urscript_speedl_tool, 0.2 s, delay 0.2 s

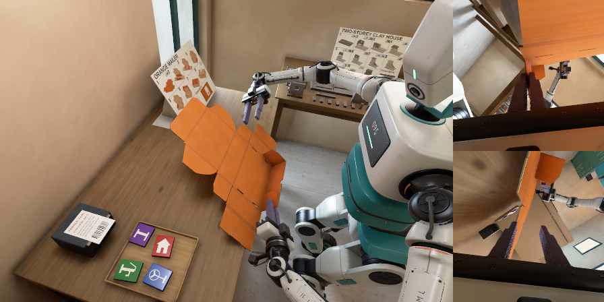R 142 623 824, -20 18 -96, 70 -66 -27, 50. L 202 736 475, 8 24 97, -74 -64 21, 6. Base. Camera 1547, 4 71 71, 100 -6 0

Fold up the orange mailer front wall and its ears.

speedl(in_tool([-0.018, -0.034, 0.008, -0.10, -0.18, 0.17]), a=5) # right
rq_move(155) # right
speedl(in_tool([0.000, 0.000, 0.000, 0.00, 0.00, 0.00]), a=5) # left
rq_move(255) # left
set_base([0.000, 0.000, 0.00])
